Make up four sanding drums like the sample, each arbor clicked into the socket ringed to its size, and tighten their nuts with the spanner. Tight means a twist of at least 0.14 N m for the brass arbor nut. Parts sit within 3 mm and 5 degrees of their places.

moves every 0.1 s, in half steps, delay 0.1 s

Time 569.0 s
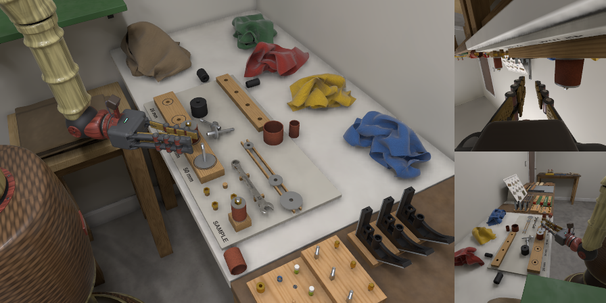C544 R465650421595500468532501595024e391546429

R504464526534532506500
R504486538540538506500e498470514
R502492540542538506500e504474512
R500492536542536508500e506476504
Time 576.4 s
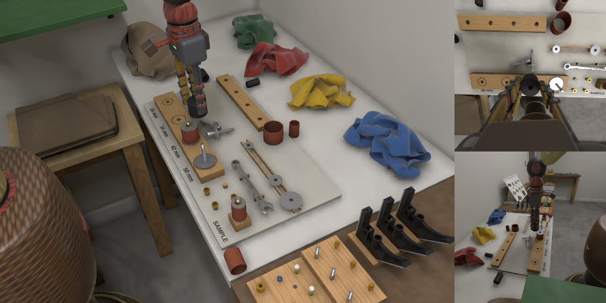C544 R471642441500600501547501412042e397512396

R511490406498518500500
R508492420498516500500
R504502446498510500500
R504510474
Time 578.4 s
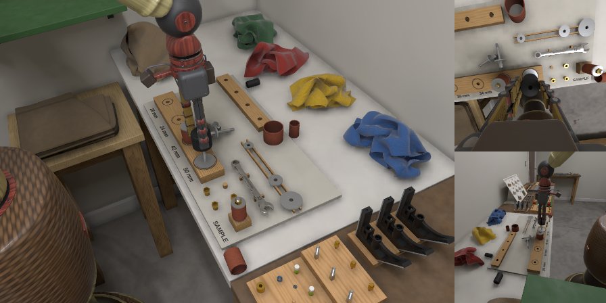C544 R473647419500600500532500405042e396511388

hold
R500506498
R500518498
R500530498
R500534498
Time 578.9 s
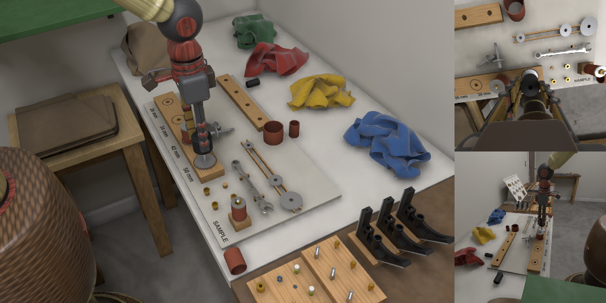C544 R473650419500600500532500405042e398512389

R500534498
R500532498
R500522498
R500512498
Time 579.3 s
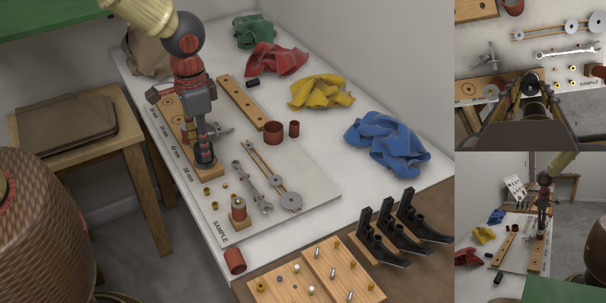C544 R473658419500600500532500405042e402516391

R500504498
R500500498500500498511
hold
hold
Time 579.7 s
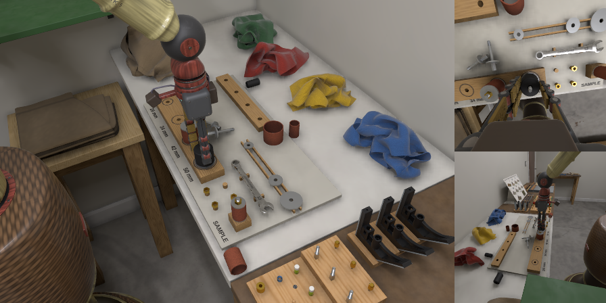C544 R473658419500600500532500405042e402516391

hold
hold
hold
hold
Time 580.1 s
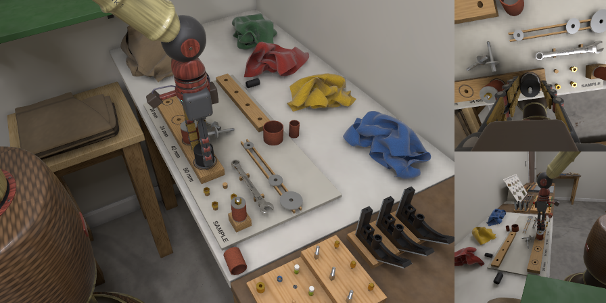C544 R474659419501600500532499405053e402516391

hold
hold
R498498498
hold
hold
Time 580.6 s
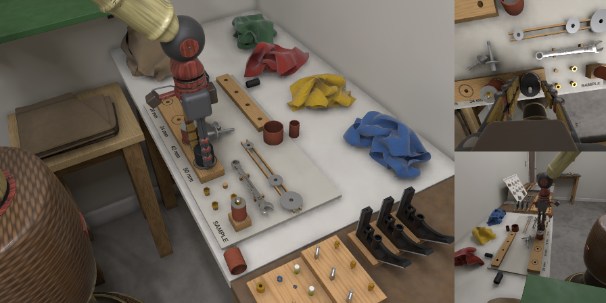C544 R473659419501600500532499405053e402516391

hold
R498486498
R498472498
R500446498
R504432500
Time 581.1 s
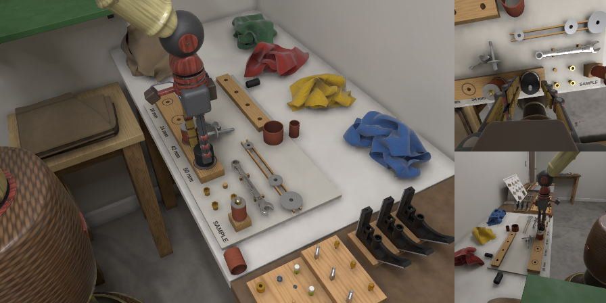C544 R473655419501600500532499405053e401515390

R526438512
R548464524500500502509
R574488538
R588504544
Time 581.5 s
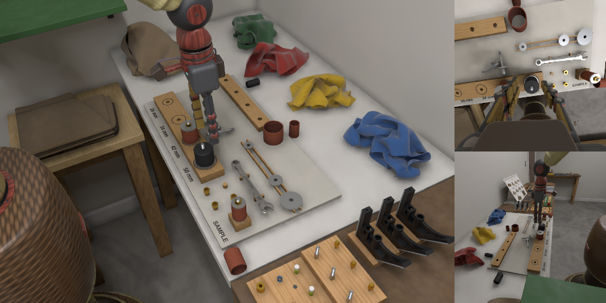C544 R483645424500600500532499405053e404513392

R590510544
R588508544
R586506544
R586508544502500498500
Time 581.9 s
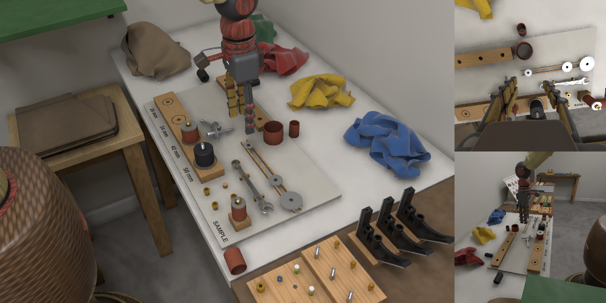C544 R500648433500600499532499405062e416520398

R576512538
R562518530
R534520516
R510518504
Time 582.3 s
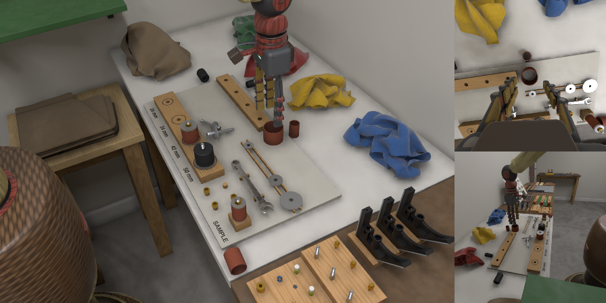C544 R515652441499600499532500405062e429529404

R496510498
hold
hold
hold
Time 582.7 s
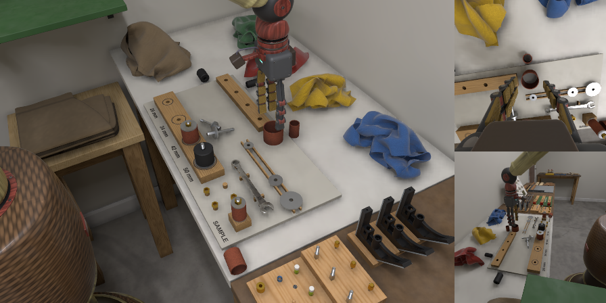C544 R515654441500600500532500405062e431531405

R500498498
hold
hold
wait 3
R498508498
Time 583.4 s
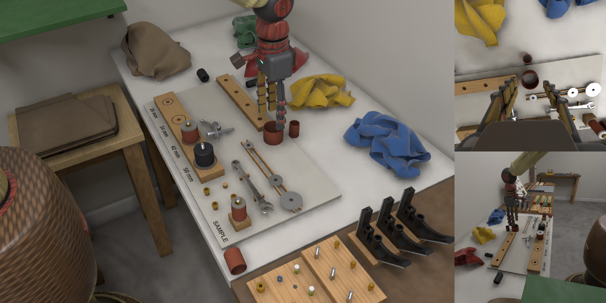C544 R516654441500600500532500405062e431531405

R498520498
R498532498500498502500
R500534498
R498530498
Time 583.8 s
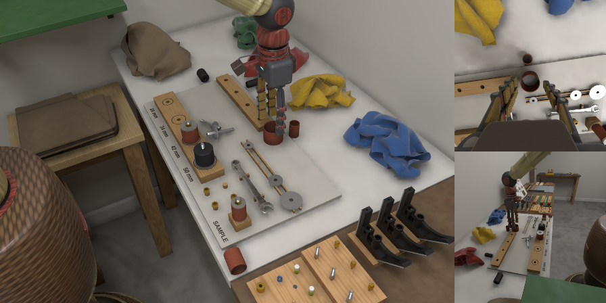C544 R515659441499600500533500406062e433533405

R498516498
R498504498
hold
R498498498500500500483
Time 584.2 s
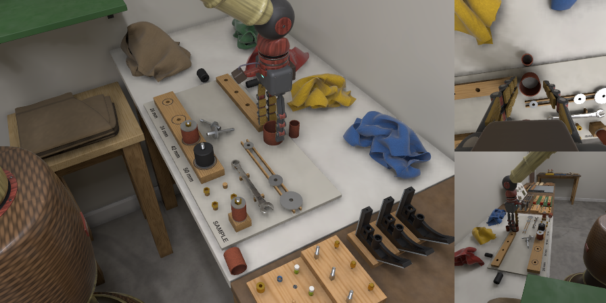C544 R515663441499600500533500406062e434536406

hold
hold
R500496498
Re498522498
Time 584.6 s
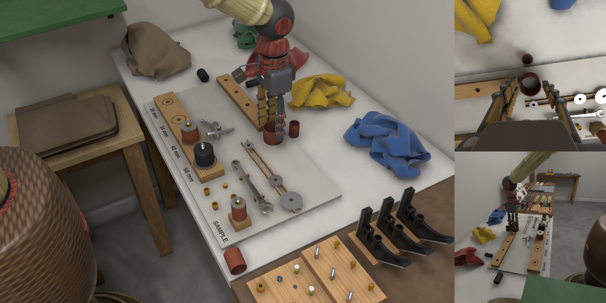C544 R515663441499600500533500406056e434536406

Re498522498
hold
hold
R498486498
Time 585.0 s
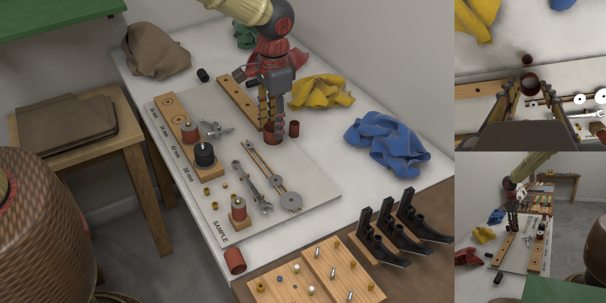C544 R515663441499600500533500406048e433537406

R496472496
R480454488
R458446476
R434448464502502498500
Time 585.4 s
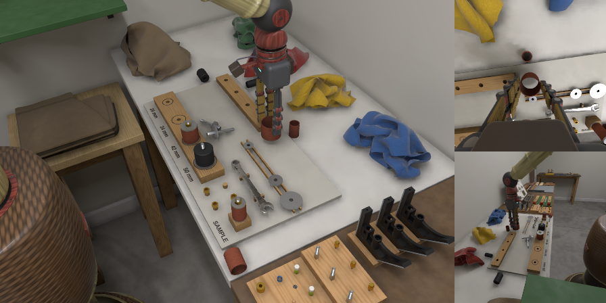C544 R511656439500600500533500406048e428531403

R418456456
R410460452500502502500
R414460452498502502500
R414462452
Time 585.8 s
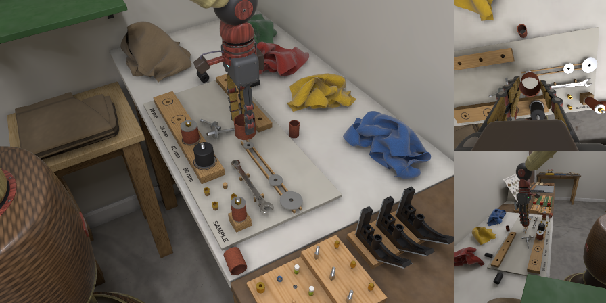C544 R496648431501600501532500405048e416521397

R412464452
R418464454500502502500
R430470460
R454486472
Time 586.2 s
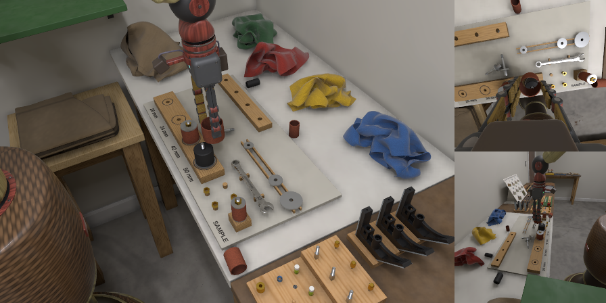C544 R478641421501600501531500405048e399511390

R476502486
R492508494
hold
hold
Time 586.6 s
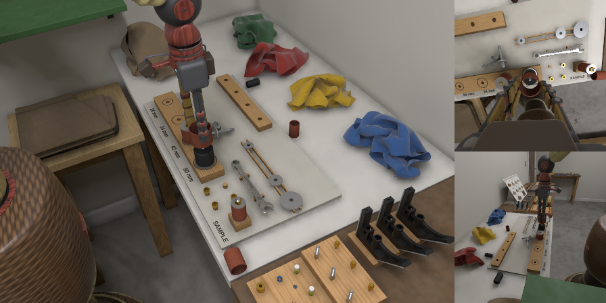C544 R474641419500600500531500405048e394509387

hold
hold
R498496498
hold
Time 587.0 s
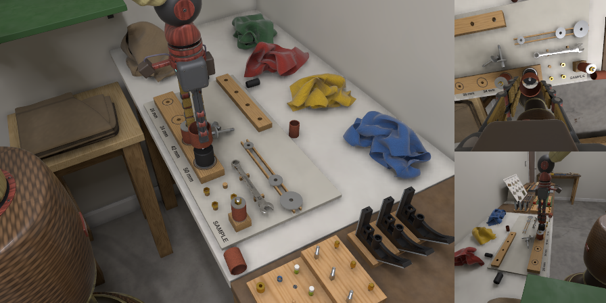C544 R473641419500600500531500405048e394509387

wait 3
R498506498
R498516498500500502500
R498524500
R500522500
